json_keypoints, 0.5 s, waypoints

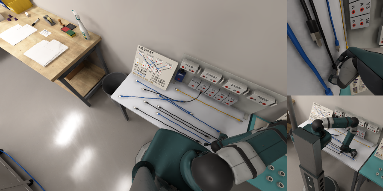R 378 -277 850, -1 -59 -81, 100 -2 1, 4, tips 17 33 107, 18 61 108, 7 43 74. Base. Camera -7 205 1846, 38 22 -90, 50 -86 0
{"arm": {"points": [378.5, -206.8, 947.5, 365.7, -277.2, 850.4, 389.8, -277.6, 850.5], "thumb": [16.6, 33.0, 106.8], "index": [18.0, 60.9, 107.8], "middle": [6.6, 43.3, 74.3]}, "base": [0.0, 0.0, 0.000]}

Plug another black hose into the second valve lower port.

{"arm": {"points": [377.9, -207.2, 945.2, 366.5, -277.6, 848.1, 386.5, -278.0, 848.1], "thumb": [19.0, 46.8, 99.3], "index": [21.0, 47.9, 100.5], "middle": [6.6, 43.3, 69.4]}, "base": [0.1, 0.0, 0.000]}
